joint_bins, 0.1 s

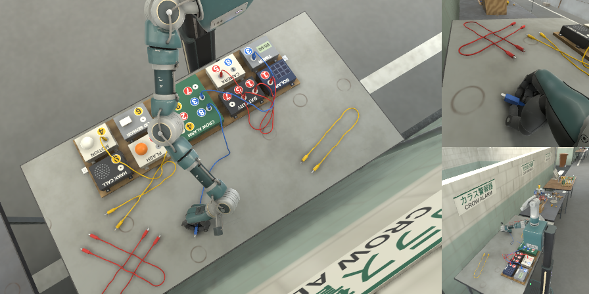R joints 47 31 -59 48 15 -89 160, 602 -432 -15, 39 -32 -87, -64 -77 0, 7, tips 18 30 106, 18 61 108, 6 44 74, -10 40 66, -22 39 60. Torso joints 792. Base. Camera 625 -335 1187, -20 13 -97, 53 85 0

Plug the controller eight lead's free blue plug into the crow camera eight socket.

128 128 128 128 128 128 128 5 128 129 128 128 127 128 128 128 128 128 128 128 128 128 128 128 128 128 128
